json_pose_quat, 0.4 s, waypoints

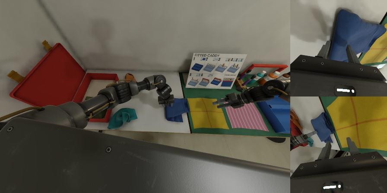R 505 -423 944, 0 57 -82, 0 -82 -57, 50. L 499 -104 841, 4 -29 -96, 13 -95 29, 52. Base. Head 10 58. Camera 118 11 1545, 52 9 -85, 17 -98 0
{"right": {"position": [0.505, -0.423, 0.944], "rotation": [0.301, -0.954, 0.001, 0.000], "gripper": 0.050}, "left": {"position": [0.499, -0.104, 0.841], "rotation": [0.148, 0.987, 0.069, 0.010], "gripper": 0.052}, "base": [0.000, 0.000, 0.000], "head": [0.175, 1.013]}

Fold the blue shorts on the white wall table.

{"right": {"position": [0.505, -0.422, 0.944]}, "left": {"position": [0.499, -0.104, 0.821], "rotation": [0.140, 0.988, 0.071, 0.008]}}
